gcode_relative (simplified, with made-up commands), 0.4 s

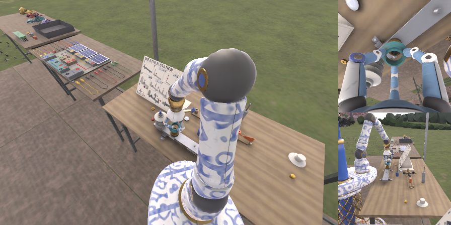R 417 -4 128, 0 0 -100, -83 55 0, 44, tips 0 -30 146, 25 15 146, -26 14 146. Base. Head -14 50. Camera 14 132 755, 62 -16 -77, -25 -97 0

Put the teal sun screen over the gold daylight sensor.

G91 G1 X-0.7 Y1.3 Z-6.3 A0.0 B0.0 C0.0 S28.9
